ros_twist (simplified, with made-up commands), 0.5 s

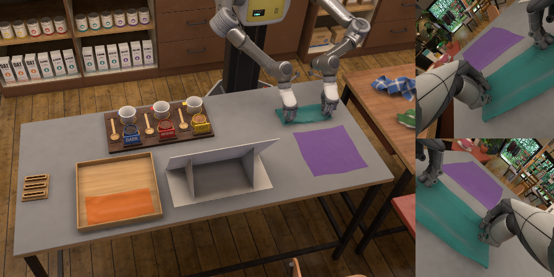R 746 -97 839, 0 -1 -100, 100 5 0, 9, tips 16 38 134, 25 63 135, 7 64 135, -11 43 71. L 753 93 838, 0 1 -100, -100 10 0, 9, tips 16 -38 134, 25 -64 135, 7 -63 135, -11 -43 71. Base. Camera 1999 -899 2231, -64 21 -74, 27 96 3

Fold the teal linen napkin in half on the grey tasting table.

right_twist: {linear: {x: 0.009, y: 0.001, z: -0.003}, angular: {x: 0.01, y: -0.26, z: 0.00}}
right_gripper: {position: 0.008}
right_thumb: {thumb_x: 0.001, thumb_y: 0.000, thumb_z: 0.001}
right_index: {index_x: 0.000, index_y: -0.001, index_z: 0.001}
right_middle: {middle_x: 0.000, middle_y: -0.002, middle_z: 0.000}
right_ring: {ring_x: 0.001, ring_y: 0.000, ring_z: 0.001}
left_twist: {linear: {x: 0.008, y: -0.001, z: -0.002}, angular: {x: -0.03, y: -0.25, z: 0.00}}
left_gripper: {position: 0.005}
left_thumb: {thumb_x: 0.001, thumb_y: -0.001, thumb_z: 0.000}
left_index: {index_x: -0.001, index_y: 0.002, index_z: 0.000}
left_middle: {middle_x: 0.000, middle_y: 0.004, middle_z: -0.001}
left_ring: {ring_x: 0.000, ring_y: 0.000, ring_z: 0.000}
cmd_vel: {linear: {x: 0.000, y: 0.000}, angular: {z: 0.000}}
